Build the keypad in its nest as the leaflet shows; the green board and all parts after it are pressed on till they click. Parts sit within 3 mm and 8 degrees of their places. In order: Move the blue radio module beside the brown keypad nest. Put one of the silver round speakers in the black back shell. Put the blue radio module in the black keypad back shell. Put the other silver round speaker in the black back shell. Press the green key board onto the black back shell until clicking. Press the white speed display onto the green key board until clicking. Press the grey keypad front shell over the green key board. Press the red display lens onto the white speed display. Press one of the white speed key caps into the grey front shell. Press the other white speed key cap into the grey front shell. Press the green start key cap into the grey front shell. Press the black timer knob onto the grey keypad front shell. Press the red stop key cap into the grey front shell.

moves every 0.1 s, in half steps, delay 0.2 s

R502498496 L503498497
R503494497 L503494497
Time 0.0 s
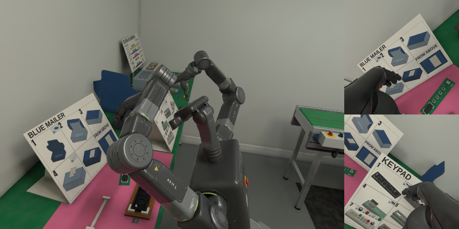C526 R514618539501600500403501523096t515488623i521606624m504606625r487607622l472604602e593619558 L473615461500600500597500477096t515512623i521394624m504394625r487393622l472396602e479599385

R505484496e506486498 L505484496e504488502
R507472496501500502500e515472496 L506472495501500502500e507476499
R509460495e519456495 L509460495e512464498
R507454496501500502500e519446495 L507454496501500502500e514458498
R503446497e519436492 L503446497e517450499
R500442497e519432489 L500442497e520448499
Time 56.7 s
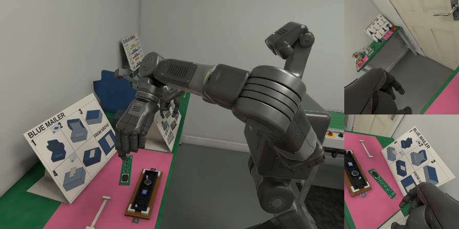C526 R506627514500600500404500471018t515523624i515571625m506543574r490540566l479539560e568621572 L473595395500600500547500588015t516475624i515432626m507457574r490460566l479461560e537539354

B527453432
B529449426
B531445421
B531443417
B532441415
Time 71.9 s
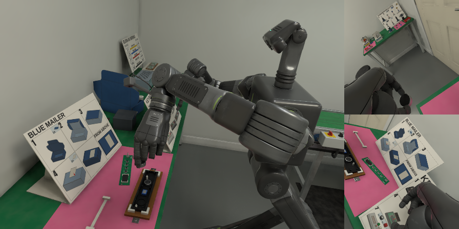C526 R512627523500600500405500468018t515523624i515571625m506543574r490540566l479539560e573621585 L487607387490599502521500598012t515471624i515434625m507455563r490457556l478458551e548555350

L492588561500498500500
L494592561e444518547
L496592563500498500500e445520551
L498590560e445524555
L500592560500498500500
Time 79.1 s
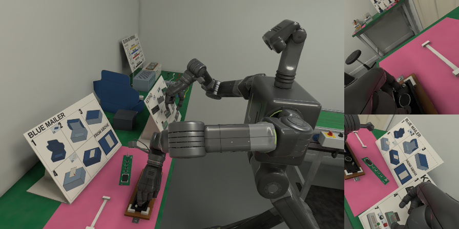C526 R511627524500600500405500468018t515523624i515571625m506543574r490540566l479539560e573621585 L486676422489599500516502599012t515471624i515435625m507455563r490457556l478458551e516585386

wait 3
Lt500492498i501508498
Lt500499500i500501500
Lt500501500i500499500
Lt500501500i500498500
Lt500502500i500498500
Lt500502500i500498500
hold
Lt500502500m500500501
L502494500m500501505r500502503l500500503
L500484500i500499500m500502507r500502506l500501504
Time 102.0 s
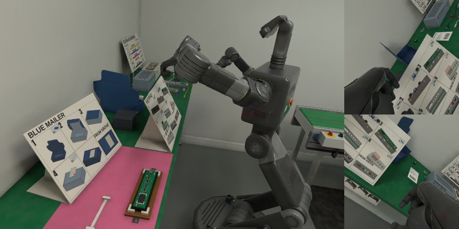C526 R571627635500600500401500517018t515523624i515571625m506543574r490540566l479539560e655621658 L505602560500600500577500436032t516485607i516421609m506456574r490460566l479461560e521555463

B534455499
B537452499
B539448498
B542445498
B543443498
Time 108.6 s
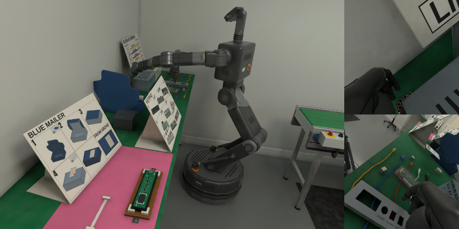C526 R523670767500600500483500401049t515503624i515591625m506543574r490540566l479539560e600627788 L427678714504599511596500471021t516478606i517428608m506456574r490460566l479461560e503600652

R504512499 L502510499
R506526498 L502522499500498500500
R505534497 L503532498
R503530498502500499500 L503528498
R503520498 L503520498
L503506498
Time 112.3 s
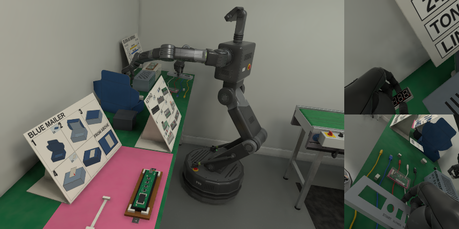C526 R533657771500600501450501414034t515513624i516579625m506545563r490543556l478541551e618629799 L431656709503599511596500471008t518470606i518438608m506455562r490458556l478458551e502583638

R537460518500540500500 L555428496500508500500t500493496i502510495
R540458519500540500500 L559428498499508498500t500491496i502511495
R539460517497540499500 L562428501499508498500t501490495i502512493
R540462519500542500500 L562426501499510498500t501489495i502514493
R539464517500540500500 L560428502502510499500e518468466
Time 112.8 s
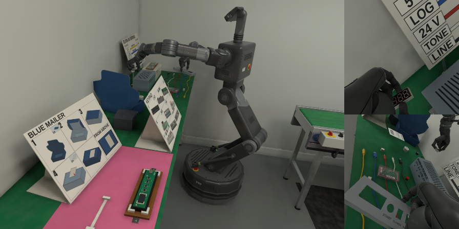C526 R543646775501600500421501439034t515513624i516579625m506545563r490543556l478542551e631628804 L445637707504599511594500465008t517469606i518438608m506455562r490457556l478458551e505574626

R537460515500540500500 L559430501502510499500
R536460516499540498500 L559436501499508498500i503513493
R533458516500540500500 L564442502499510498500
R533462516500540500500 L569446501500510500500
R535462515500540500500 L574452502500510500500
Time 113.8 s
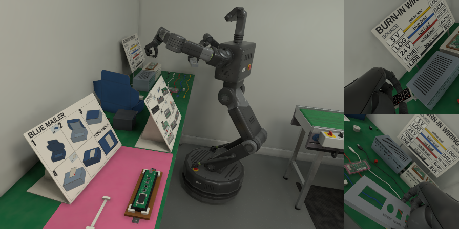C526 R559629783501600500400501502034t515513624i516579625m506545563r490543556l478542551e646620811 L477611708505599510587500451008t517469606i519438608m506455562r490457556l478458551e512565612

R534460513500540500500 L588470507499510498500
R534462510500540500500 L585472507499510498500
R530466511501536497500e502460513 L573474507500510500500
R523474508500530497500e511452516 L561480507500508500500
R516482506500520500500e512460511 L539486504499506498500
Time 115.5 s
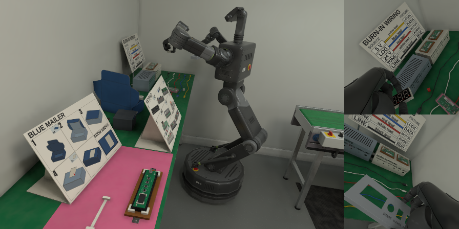C526 R570617788501600499412501547034t516513624i514579625m506545563r490543556l478542551e648608814 L505601709507599509581500441008t517469606i519438608m506455562r490457556l478458551e515559611

hold
B499502501
B498506502
R501498497 B496511503
B495515504
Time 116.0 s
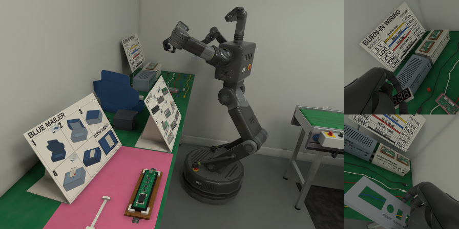C526 R570617787501600499412501547034t514513624i516579625m506545563r490543556l478542551e648608813 L505601709507599509581500441008t518469606i519438608m506455562r490457556l478458551e515559610

B493520505
B491524506
B490529507
B488533509
B487537510
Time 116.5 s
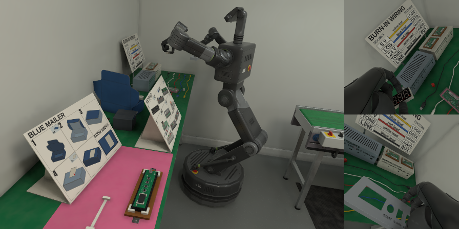C526 R565617777501600499411501546034t514513624i516579625m506545563r490543556l478542551e642608803 L502601697507599509582500442008t518469606i519438608m506455562r490457556l478458551e514559597

B485540511
B484544512
Rt503525496 Lt503489495 B482548513
B481551514
B480555514
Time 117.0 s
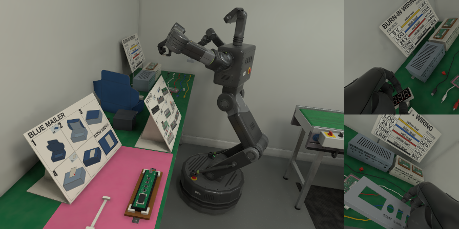C526 R556617754501600499409501542034t514513624i516579625m506545563r490543556l478542551e631608782 L496601672506599509584500446008t518469606i519438608m506455562r490457556l478458551e511559571

B479558515
L500498496 B478560516
B477562517
B476565518
B475567518
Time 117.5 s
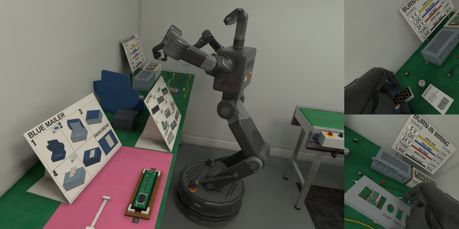C526 R543617717501600499407501537034t515513624i516579625m506545563r490543556l478542551e618608752 L488601631506599510587500451008t519469606i519438608m506455562r490457556l478458551e510559535

B475569518
B474570518
B473572520
B473573520
B473575520
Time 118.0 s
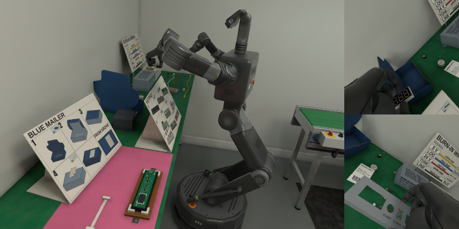C526 R533617679501600499405501531034t515513624i516579625m506545563r490543556l478542551e604608715 L482601591505599510590500456008t519469606i519438608m506455562r490457556l478458551e510559491

B473574520
B472574520
B472574520
B473574519
B473573520
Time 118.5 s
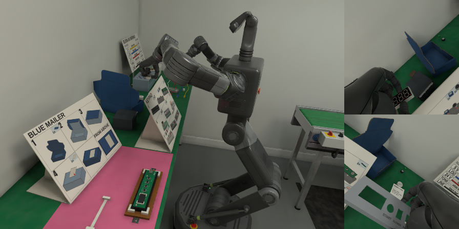C526 R523617633501600500403502524034t515513624i516579625m506545563r490543556l478542551e591608674 L479602541505599510593500462008t519469606i519438608m506455562r490457556l478458551e514559444

B473573520
B473571519
Rt503525496i501476495 B474569518
B475567518
B476566518
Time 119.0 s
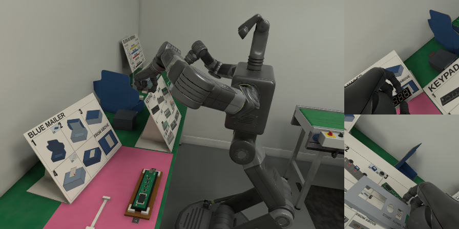C526 R517617584501600500401501517034t515513624i515579625m506545563r490543556l478542551e582608634 L480601489504599511595500470008t519469606i519438608m506455562r490457556l478458551e521559399

B477564517
B478561516
B479558516
B479556515
Rt500525495i504476495 B481552514
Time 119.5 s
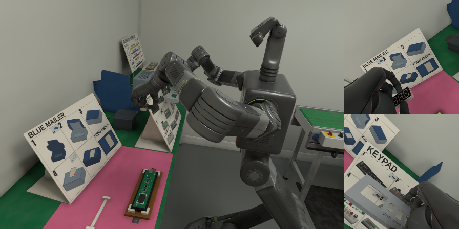C526 R514617548501600500401501512034t517513624i514579625m506545563r490543556l478542551e576608599 L483601451503599511597500475008t519469606i519438608m506455562r490457556l478458551e530559361

B482549513
B483545512
B484542511
B486538510
B488534509
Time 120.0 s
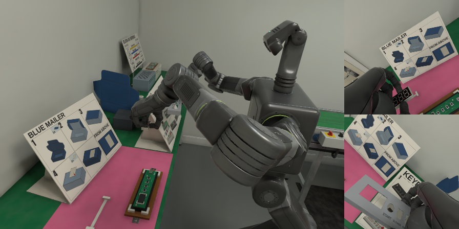C526 R514617515501600500400501506034t516513624i515579625m506545563r490543556l478542551e574608572 L487601416503599511598500480008t519469606i519438608m506455562r490457556l478458551e538559332

B490530508
B491526507
B492521506
B494516504
B496512503
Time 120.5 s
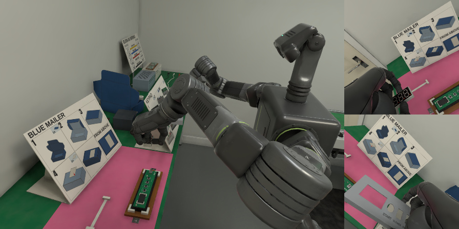C526 R514617496501600500400501504034t516513624i515579625m506545563r490543556l478542551e572608555 L491601397502599511598500483008t519469606i519438608m506455562r490457556l478458551e543559314

B498508502
hold
hold
hold
hold
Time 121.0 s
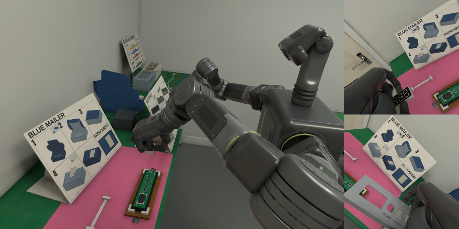C526 R514617492501600500400501503034t516513624i515579625m506545563r490543556l478542551e572608551 L491601393502599511599500483008t519469606i519438608m506455562r490457556l478458551e544559310

hold
hold
L498528512
L494560529500502500500
Rt500525496 L490588542498504500500
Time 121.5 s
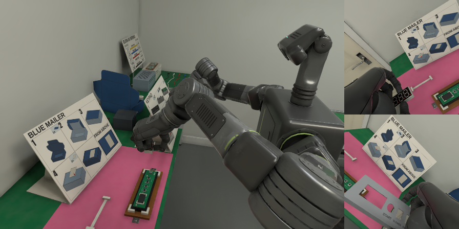C526 R514617493501600500400501503034t516513624i515579625m506545563r490543556l478542551e572608551 L491603394502599511599500483008t519469606i519438608m506455562r490457556l478458551e544559311

L487598548498504502500
L487606552498504502500e444516544
L490606554500504502500
L487604552500504502500
L485604553
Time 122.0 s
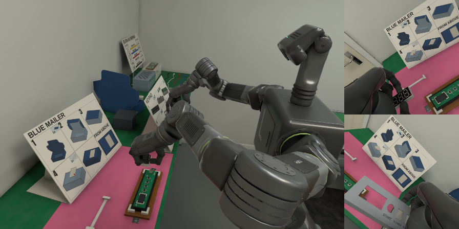C526 R514617493501600500400501503034t515512624i515579625m506545563r490543556l478542551e572608551 L488625405502600510598500480008t520469606i519438608m506455562r490457556l478458551e531563321

L483606551500502502500
L485606549500502502500t500489495e448554560
L490602544500502502500e455556555
L495594537500502502500e465556552
L497588523
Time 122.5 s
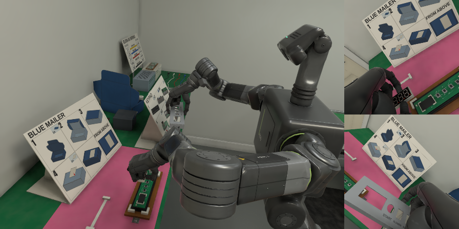C526 R514617493501600500400501503034t514512624i515579625m506545563r490543556l478542551e572608551 L485654419502600509597500477008t519469606i519438608m506455562r490457556l478458551e518576336

L495580511
L498564500500500502500
L504546497
L503524495
hold
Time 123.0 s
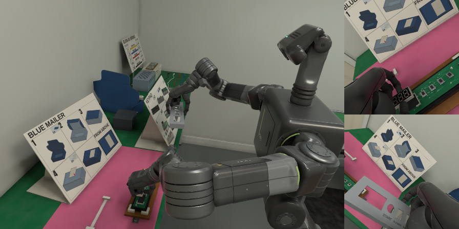C526 R514617493501600500400501503034t514512624i515579625m506545563r490543556l478542551e572608551 L484673422501600509597501477008t519469606i519438608m506455562r490457556l478458551e514588342

hold
Rt503525495
hold
L504500497
L507504495500496500500
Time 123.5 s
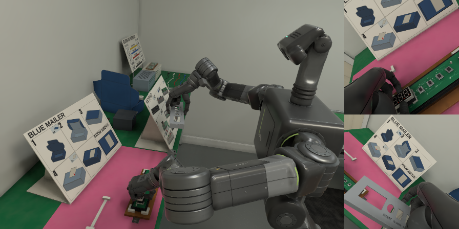C526 R514617493501600500400501503034t516513624i515579625m506545563r490543556l478542551e572608551 L484674422501600509597501477008t519469606i519438608m506455562r490457556l478458551e514589342

L507506495
hold
L502498498
hold
hold
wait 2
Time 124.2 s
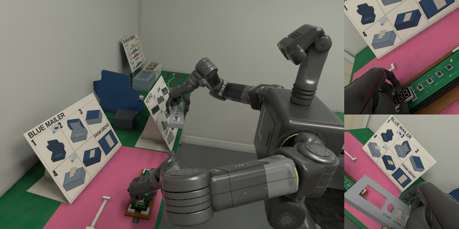C526 R514617493501600500400501503034t516513624i515579625m506545563r490543556l478542551e572608551 L485675421501600509598501478008t519469606i519438608m506455562r490457556l478458551e514590342

L504498497
hold
hold
hold
L502500500498498500500
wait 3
L500498500t501490496
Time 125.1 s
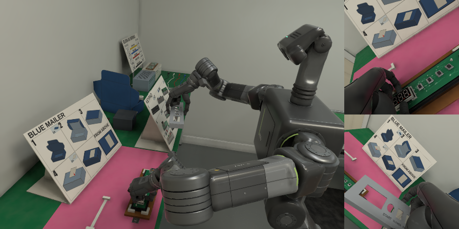C526 R514617493501600500400501503034t516513624i515579625m506545563r490543556l478542551e572608551 L485676421501600508598501479008t519469606i519438608m506455562r490457556l478458551e514590342

L500498500500502500500
L500500502
L502502500t501491496i501512493
L502502500i501511494
hold
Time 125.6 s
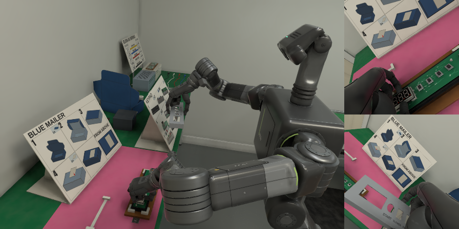C526 R514617493501600500400501503034t516513624i515579625m506545563r490543556l478542551e572608551 L485676422501600508598501478008t519469607i519438608m506455562r490457556l478458551e514590343

Li501511494
Rt500525496 Lt500492496
hold
L502500498
L502502498
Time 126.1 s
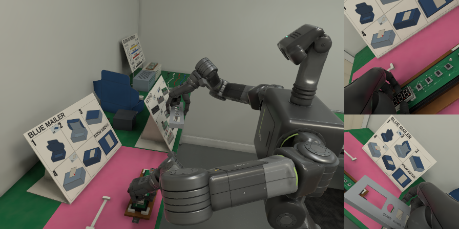C526 R514617493501600500400501503034t515512624i515579625m506545563r490543556l478542551e572608551 L485676422501600508598501478008t519469606i518438608m506455562r490457556l478458551e514590343

L500504498
L500506498
Rt503526495
hold
hold
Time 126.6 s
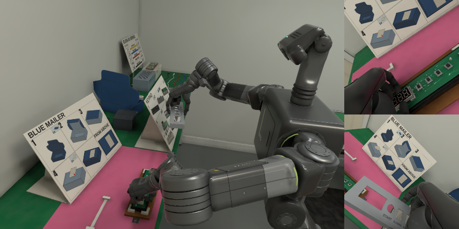C526 R514617493501600500400501503034t514512624i515579625m506545563r490543556l478542551e572608551 L485677422501600508598501478007t519469606i518439608m506455562r490457556l478458551e514591343

L500498498
hold
hold
hold
L502498498
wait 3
Lt499494498i501508496
Lt500498499i501503499
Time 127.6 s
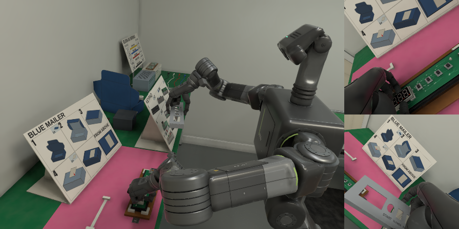C526 R514617493501600500400501503034t515513624i515579625m506545563r490543556l478542551e572608551 L485677422501600508598501478009t519470607i518437608m506455562r490457556l478458551e514591343

Lt500501500i500499500
Lt500502500i500499500
Lt500503500i500499500
Lt500503500i500498500
Lt499506501i499494499m500501502r500501502l500501501
L502498500t498504500m500501506r500501504l501502503
Lt498501500m500500507r500503505l501502506
Li500499500m500500506r500501506
L502496500m500500506
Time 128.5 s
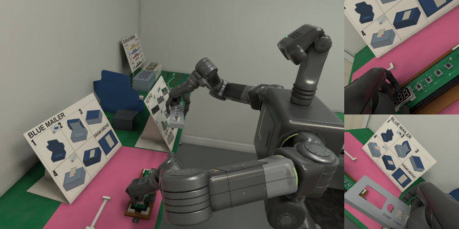C526 R514617493501600500400501503034t515513624i515579625m506545563r490543556l478542551e572608551 L485677422501600508598501479018t517476607i517431607m506456568r490460560l479460555e514591343

L502486498r500499503l500500502
L501472496m500500503r500500502l500500502
L501452492r500500502
L502434486498498500500m500500501
L502416471r500500501l500501501
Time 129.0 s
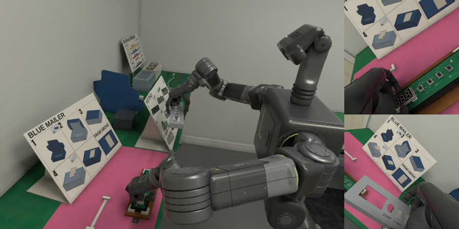C526 R514617493501600500400501503034t515513624i515579625m506545563r490543556l478542551e572608551 L485672421501600508598501478017t517475607i517431607m506456574r490460565l479460559e514588341

L504408461496498501500
L505400451496498501500
L505400449496498499500e540434454
L501396449496498499500
L499396452
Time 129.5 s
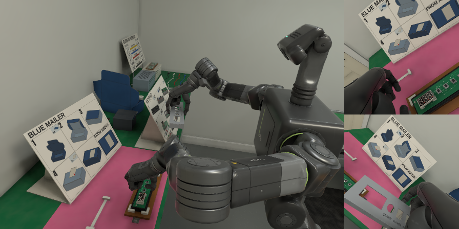C526 R514617493501600500400501503034t515513624i515579625m506545563r490543556l478542551e572608551 L485649412500600505598501481017t517475607i517431607m506456574r490460566l479461560e521573330

L501394451496498501500
L501396451496498499500
L500396447496498499500
L498398446496498499500e551468462
L498398446496498501500e550472467
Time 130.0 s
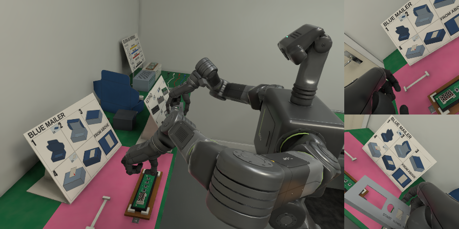C526 R514617493501600500400501503034t515513624i515579625m506545563r490543556l478542551e572608551 L484624399500600502598500482017t517475607i517431607m506456574r490460566l479461560e533562319

L499400448496498501500e545476473
L500416458
L502436469
L502466486498500498500
hold
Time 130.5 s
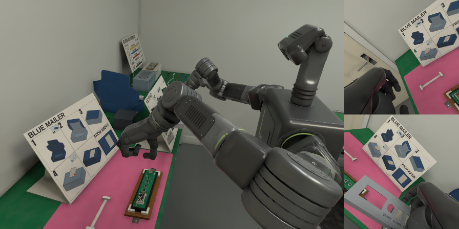C526 R514617493501600500400501503034t515513624i515579625m506545563r490543556l478542551e572608551 L484602388500600500599500483017t517475607i517431607m506456574r490460566l479461560e543558312

L500498500498500500500
hold
hold
R494510485
R482530462500504500500e473504484
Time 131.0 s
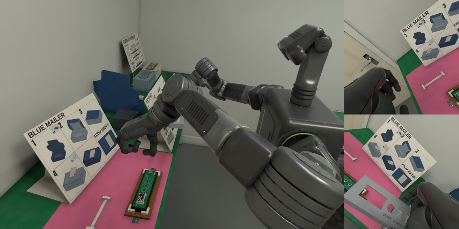C526 R514617493501600500400501503034t515513624i515579625m506545563r490543556l478542551e572608551 L484601387500600499599500483017t517475607i517431607m506456574r490460566l479461560e543557312

R471548440500506500500e455508470
R463554425500506500500e441518452
R462560419500506500500
R464560420502506502500
R467564422502506502500
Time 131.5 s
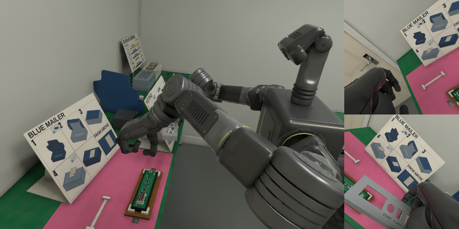C526 R505630476502600500400502508034t515513624i515579625m506545563r490543556l478542551e561612543 L484601387500600499599500483017t517475607i517431607m506456574r490460566l479461560e543557312

R464568418500506502500
R464572416
R464570420500504502500
R467564422500504502500
R467560422500504500500e470524430
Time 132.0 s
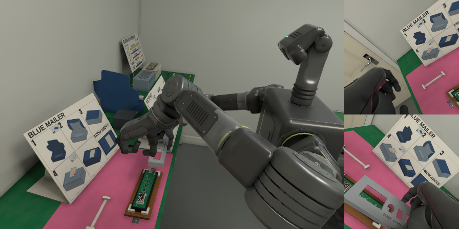C526 R496647457501600501401501512034t515513624i515579625m506545563r490543556l478542551e549622525 L484601387500600499599500483017t517475607i517431607m506456574r490460566l479461560e543557312

R467562424498504500500e474522431
R470564432498504502500
R483558450
R494548471
R501530490
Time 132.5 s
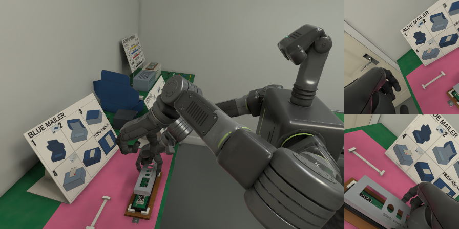C526 R488662441502600501401501515034t515513624i515579625m506545563r490543556l478542551e543629509 L483601386500600499599500483017t517475607i517431607m506456574r490460566l479461560e543557312

R502512498
hold
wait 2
R502498502
hold
R503498504
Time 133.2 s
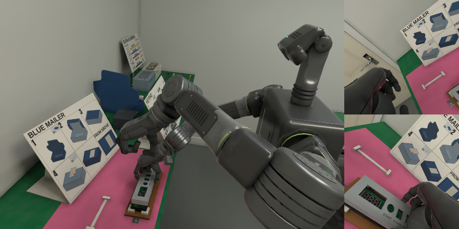C526 R488666439501600500401501515034t515513624i515579625m506545563r490543556l478542551e544631507 L484601387500600499599500483017t517475607i517431607m506456574r490460566l479461560e543557312

R503498504
R503498504
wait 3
R498506502500502500500
R496514501500504500500
R498520500
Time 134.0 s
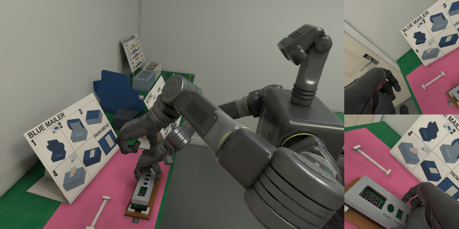C526 R488666439501600500401501515034t515513624i515579625m506545563r490543556l478542551e544631508 L484601387500600499599500483017t517475607i517431607m506456574r490460566l479461560e543557312

R502516500
R502510502
hold
hold
hold
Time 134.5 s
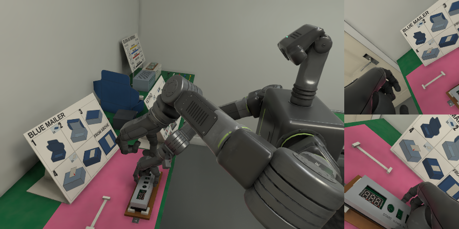C526 R487670439501600500401501516034t515513624i515579625m506545563r490543556l478542551e545633507 L484601387500600499599500483017t517475607i517431607m506456574r490460566l479461560e543557312

R502498500498498500500
R502500500
hold
hold
hold
Rt503529494i503472493
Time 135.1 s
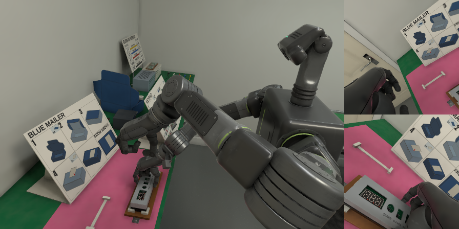C526 R487671439501600500401501515034t515513624i515579625m506545563r490543556l478542551e545633507 L484601387500600499599500483017t517475607i517431607m506456574r490460566l479461560e543557312

R500498502t503530494i503471493
R500502502t503531494i503470493
R500506502
hold
R502500502500498502500t502530494i503471493
hold
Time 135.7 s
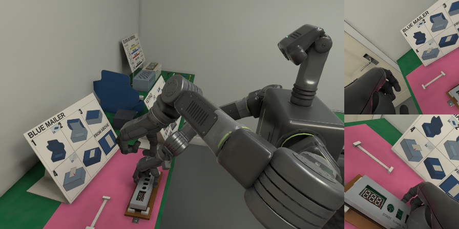C526 R487671439501600500401501515034t516513624i515579625m506545563r490543556l478542551e545633507 L484601387500600499599500483017t517475607i517431607m506456574r490460566l479461560e543557312

hold
R502502502
R502504502
R502506502t501529494i503472494
R503508504
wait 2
R502512502
R502514502
